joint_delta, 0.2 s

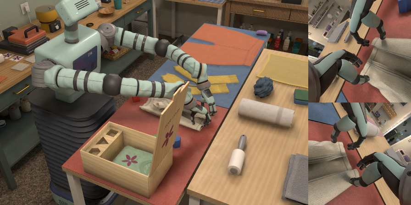R joints 101 10 -100 32 114 -50 34, 685 53 35, -4 -1 -100, 91 42 -4, 38, tips 13 14 105, 18 65 105, 3 64 105. L joints 78 39 -56 60 89 -69 26, 685 149 33, -6 3 -100, -89 46 7, 38, tips 12 -15 104, 18 -65 105, 3 -65 105. Torso joints 218. Base. Camera 1076 -1083 1004, -39 71 -58, 89 46 -3

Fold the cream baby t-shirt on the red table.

R487490502484494508491501t500500500i500500500m500500500 L492495499496491512495500t500500500i500500500m500500500 B500500500
